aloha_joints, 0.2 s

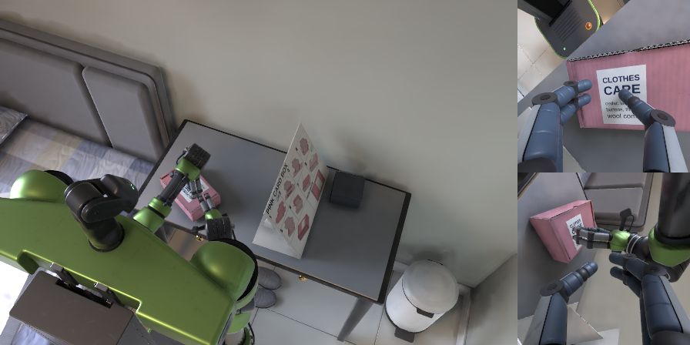R joints -32 -13 127 1 -83 -18, 457 51 226, 66 66 -34, 14 34 93, 16, tips 0 -17 146, 12 16 147, -12 16 146. L joints -12 16 88 -28 -96 -127, 539 161 103, -26 -7 -96, 62 75 -22, 38, tips 0 30 147, 12 -25 147, -12 -25 147. Torso joints 646. Base. Camera -214 -413 1633, 51 20 -84, 38 -92 1
[-0.203, 0.279, 1.540, -0.483, -1.676, -2.216, 0.30, 0.000, 0.030, 0.147, 0.012, -0.025, 0.147, -0.012, -0.025, 0.147, -0.558, -0.232, 2.220, 0.022, -1.452, -0.312, 0.13, 0.000, -0.017, 0.146, 0.012, 0.016, 0.147, -0.012, 0.016, 0.146, 0.646, 0.000, 0.000, 0.000]

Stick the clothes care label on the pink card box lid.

[-0.209, 0.310, 1.480, -0.479, -1.655, -2.199, 0.29, 0.000, 0.027, 0.146, 0.012, -0.024, 0.147, -0.012, -0.025, 0.147, -0.560, -0.234, 2.221, 0.021, -1.451, -0.311, 0.13, 0.000, -0.017, 0.145, 0.012, 0.015, 0.147, -0.012, 0.016, 0.146, 0.646, 0.000, 0.000, 0.001]
